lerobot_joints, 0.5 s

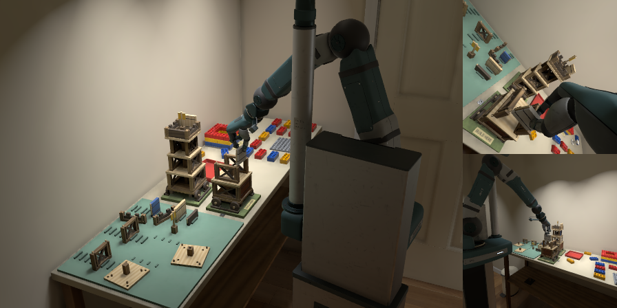R joints -79 16 118 9 -21, 158 515 231, 22 0 -98, -10 100 -2, 0, tips 15 37 124, 16 56 125, 7 45 63. Torso joints 676. Base. Camera -1042 -348 931, 72 54 -44, 59 -81 -3
{"j1.pos": -79.0, "j2.pos": 15.7, "j3.pos": 117.9, "j4.pos": 8.6, "j5.pos": -20.9, "grip.pos": 0, "thumb_x.pos": 15.3, "thumb_y.pos": 36.5, "thumb_z.pos": 124.0, "index_x.pos": 16.1, "index_y.pos": 55.9, "index_z.pos": 125.4, "middle_x.pos": 6.7, "middle_y.pos": 44.8, "middle_z.pos": 62.6, "t1.pos": 676.5, "forward.pos": 0.0, "left.pos": 0.0, "turn_left.pos": 0.0}

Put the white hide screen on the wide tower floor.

{"j1.pos": -79.1, "j2.pos": 16.6, "j3.pos": 118.0, "j4.pos": 7.6, "j5.pos": -23.4, "grip.pos": 0, "thumb_x.pos": 17.3, "thumb_y.pos": 44.5, "thumb_z.pos": 121.0, "index_x.pos": 17.4, "index_y.pos": 47.7, "index_z.pos": 122.7, "middle_x.pos": 6.7, "middle_y.pos": 44.7, "middle_z.pos": 62.4, "t1.pos": 676.5, "forward.pos": 0.0, "left.pos": 0.0, "turn_left.pos": 0.0}
